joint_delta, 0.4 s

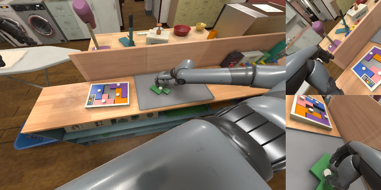R joints -11 95 -18 127 70 -27 8, 458 -333 68, 0 0 -100, 84 54 0, 32, tips 17 23 123, 26 70 125, 6 71 125, -13 40 66. L joints 53 65 -11 115 82 -96 20, 552 222 424, 1 0 -100, -86 51 -1, 96, tips 17 13 122, 29 -106 123, 6 -107 125, -18 -107 121. Torso joints 678. Camera 114 -30 600, 50 -23 -83, -42 -91 0

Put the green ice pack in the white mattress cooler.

R523443459475457485490489t500505500i500495500m500494500r500500500 L499500501500500500500500
